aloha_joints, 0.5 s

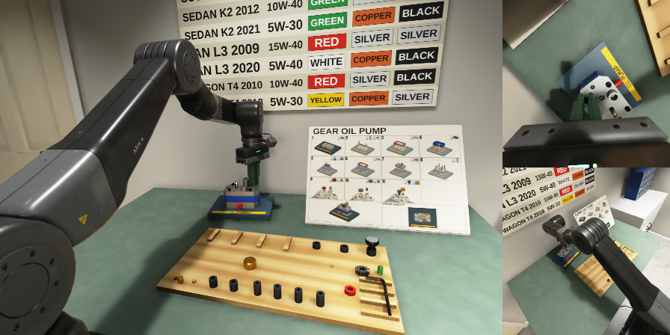R joints 1 70 33 0 77 118, 788 -82 95, 0 1 -100, -87 49 0, 8. Torso joints 529. Base. Camera -94 -308 410, 93 25 -28, 24 -97 -5
[0.025, 1.216, 0.570, 0.006, 1.352, 2.059, 0.07, 0.529, 0.000, 0.000, 0.000]

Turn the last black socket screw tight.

[0.025, 1.216, 0.569, 0.003, 1.358, 2.083, 0.21, 0.529, 0.000, 0.000, 0.000]
